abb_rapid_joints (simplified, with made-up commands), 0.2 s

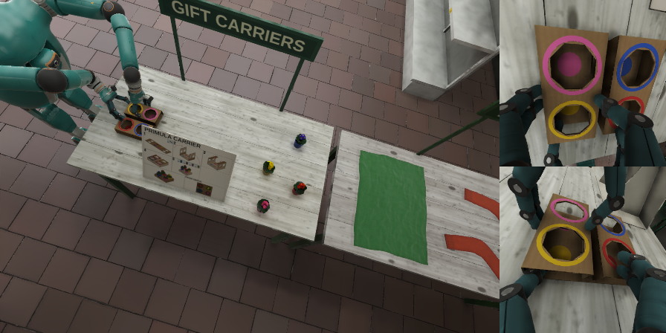R joints 117 14 -118 110 -134 90 33, 473 -8 40, 79 -20 -57, 4 -93 37, 101, tips 0 -60 145, 12 59 147, -12 59 147. L joints 107 37 -96 75 -72 60 -34, 550 11 54, 1 -21 -98, 1 -98 21, 72, tips 0 25 145, 12 -64 145, -12 -64 145. Torso joints 447. Base. Camera 1196 -585 1240, 0 39 -92, 95 30 12
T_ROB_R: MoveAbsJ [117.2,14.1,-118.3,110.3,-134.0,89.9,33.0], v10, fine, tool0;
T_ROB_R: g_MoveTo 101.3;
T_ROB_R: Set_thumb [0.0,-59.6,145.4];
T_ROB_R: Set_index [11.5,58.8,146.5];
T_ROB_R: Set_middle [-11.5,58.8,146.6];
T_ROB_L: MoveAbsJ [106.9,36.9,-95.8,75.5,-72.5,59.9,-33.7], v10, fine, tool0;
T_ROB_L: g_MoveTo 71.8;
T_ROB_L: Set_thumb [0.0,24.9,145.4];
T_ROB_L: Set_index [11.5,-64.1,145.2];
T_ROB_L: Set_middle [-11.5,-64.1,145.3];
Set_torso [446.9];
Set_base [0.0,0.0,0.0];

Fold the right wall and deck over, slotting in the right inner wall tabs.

T_ROB_R: MoveAbsJ [116.7,14.2,-118.7,109.9,-134.3,88.6,32.4], v50, fine, tool0;
T_ROB_R: g_MoveTo 102.1;
T_ROB_R: Set_thumb [0.0,-66.6,144.2];
T_ROB_R: Set_index [11.5,59.0,146.2];
T_ROB_R: Set_middle [-11.5,46.4,148.4];
T_ROB_L: MoveAbsJ [107.1,35.6,-96.5,74.1,-73.1,60.5,-33.4], v40, fine, tool0;
T_ROB_L: g_MoveTo 57.5;
T_ROB_L: Set_thumb [0.0,25.9,145.4];
T_ROB_L: Set_index [11.5,-50.6,147.2];
T_ROB_L: Set_middle [-11.5,-50.8,147.0];
Set_torso [445.7];
Set_base [0.2,-0.1,0.0];
